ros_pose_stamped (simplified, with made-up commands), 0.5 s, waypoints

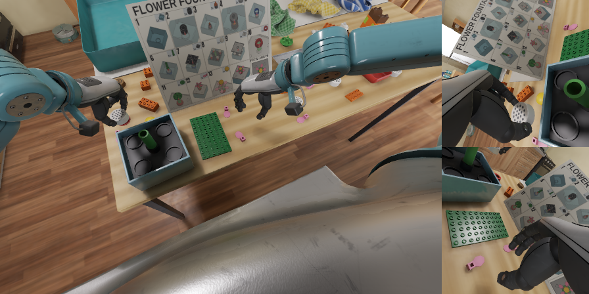R 399 -232 102, -1 0 -100, 86 51 -1, 42, tips 15 18 125, 24 75 126, 6 75 125. L 503 98 139, 12 13 -98, -76 65 0, 20, tips 15 -22 124, 15 -71 125, 7 -44 63. Base. Camera 146 -26 490, 42 -19 -89, -41 -91 0
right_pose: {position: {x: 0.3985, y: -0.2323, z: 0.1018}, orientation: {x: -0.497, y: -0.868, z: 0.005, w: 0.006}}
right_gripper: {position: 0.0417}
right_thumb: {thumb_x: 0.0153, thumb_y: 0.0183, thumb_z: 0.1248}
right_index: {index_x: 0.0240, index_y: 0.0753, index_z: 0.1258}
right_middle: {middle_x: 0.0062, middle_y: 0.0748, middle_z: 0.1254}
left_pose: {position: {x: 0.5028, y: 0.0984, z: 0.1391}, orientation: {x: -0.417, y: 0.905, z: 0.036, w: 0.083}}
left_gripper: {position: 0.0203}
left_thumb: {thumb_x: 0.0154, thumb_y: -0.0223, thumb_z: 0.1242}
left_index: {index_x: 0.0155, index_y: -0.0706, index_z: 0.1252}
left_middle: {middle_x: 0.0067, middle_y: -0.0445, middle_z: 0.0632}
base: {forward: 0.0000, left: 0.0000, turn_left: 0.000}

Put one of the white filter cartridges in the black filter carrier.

right_pose: {position: {x: 0.3987, y: -0.2324, z: 0.1019}, orientation: {x: -0.497, y: -0.868, z: 0.005, w: 0.005}}
right_gripper: {position: 0.0423}
right_thumb: {thumb_x: 0.0146, thumb_y: 0.0177, thumb_z: 0.1248}
right_index: {index_x: 0.0240, index_y: 0.0753, index_z: 0.1257}
right_middle: {middle_x: 0.0062, middle_y: 0.0749, middle_z: 0.1253}
left_pose: {position: {x: 0.4635, y: 0.0959, z: 0.0983}, orientation: {x: -0.399, y: 0.913, z: 0.036, w: 0.077}}
left_gripper: {position: 0.0048}
left_thumb: {thumb_x: 0.0162, thumb_y: -0.0319, thumb_z: 0.1223}
left_index: {index_x: 0.0166, index_y: -0.0604, index_z: 0.1231}
left_middle: {middle_x: 0.0067, middle_y: -0.0440, middle_z: 0.0638}
base: {forward: 0.0000, left: -0.0001, turn_left: 0.000}
